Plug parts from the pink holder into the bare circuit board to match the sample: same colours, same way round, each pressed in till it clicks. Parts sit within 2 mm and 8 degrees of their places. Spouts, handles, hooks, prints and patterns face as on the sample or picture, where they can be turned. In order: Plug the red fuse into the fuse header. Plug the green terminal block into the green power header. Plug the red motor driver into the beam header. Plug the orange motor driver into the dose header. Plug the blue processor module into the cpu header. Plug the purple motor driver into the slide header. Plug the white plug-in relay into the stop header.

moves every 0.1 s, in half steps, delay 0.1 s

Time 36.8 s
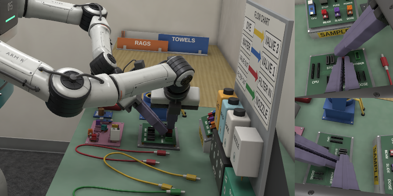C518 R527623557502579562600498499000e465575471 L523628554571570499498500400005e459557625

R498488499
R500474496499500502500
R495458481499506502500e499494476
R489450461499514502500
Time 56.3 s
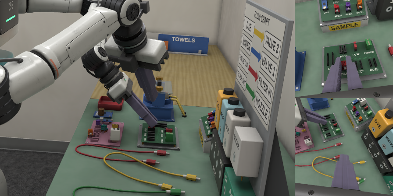C518 R510583499530582549586499449000e441562420 L516626563570571498498500400012e457546632

L500500500500500500500
hold
hold
hold
L500496500
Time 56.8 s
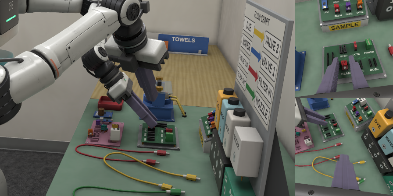C518 R510583499530582549586499449000e441562420 L515626563570571498498500400025e457546632

Re500500500 L498484499499504502500e498480506
L491472496500510506500
L466474489503534520500
L438482482508558533500
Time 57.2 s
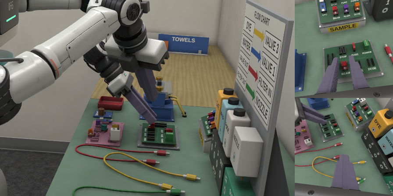C518 R510583499530582549586499449000e441562420 L512621562564576491486500401025e455540636

L421490477513570539500e472432532
L412494472517574539500e485436505
L407498470522574537500e498450482
L405502469527576534500
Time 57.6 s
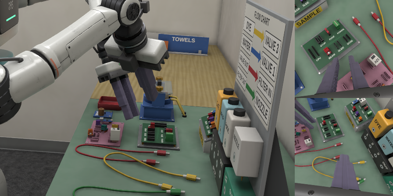C518 R510584499530582549586499449000e441562420 L491620556526593476431501427025e451527638

L404508471533576530500
L406512472535572525500
L420516475531562519500
L438520482525548512500
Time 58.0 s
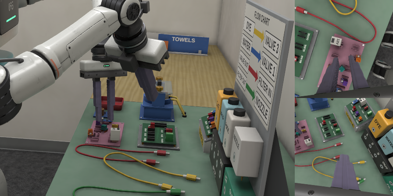C518 R510583499530582549586499449000e441562420 L474622551503600491406500465025e457525624

L459522488517532507500
L477520493510516502500
L490514498
hold
